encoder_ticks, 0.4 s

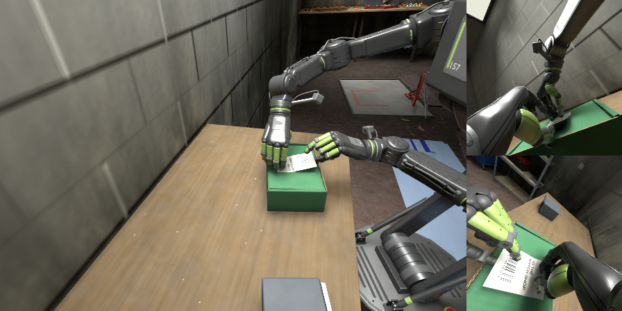R joints 72 16 -80 64 93 -54 -34, 566 21 891, 0 1 -100, 27 96 1, 19, tips 19 30 124, 21 63 125, 4 64 125, -12 60 122, -27 62 109. L joints 5 13 -51 108 104 52 -92, 477 22 911, 84 -9 -53, -54 -9 -84, 17, tips 16 -23 124, 15 -66 125, 6 -43 71, -10 -41 62, -22 -40 55. Torso joints 443. Base. Camera 691 654 1356, 2 -83 -56, -100 2 -6
2867,2226,1139,2771,3102,1432,1658,19,19,30,124,21,63,125,4,64,125,-12,60,122,-27,62,109,2104,2201,1467,3277,3236,2642,999,17,16,-23,124,15,-66,125,6,-43,71,-10,-41,62,-22,-40,55,443,0,0,2048

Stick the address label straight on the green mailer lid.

2858,2226,1137,2763,3101,1439,1647,21,15,29,124,21,64,125,4,64,125,-12,60,122,-27,62,109,2069,2215,1456,3335,3231,2660,969,18,15,-21,124,15,-66,125,6,-43,73,-10,-41,64,-21,-39,59,443,0,0,2048
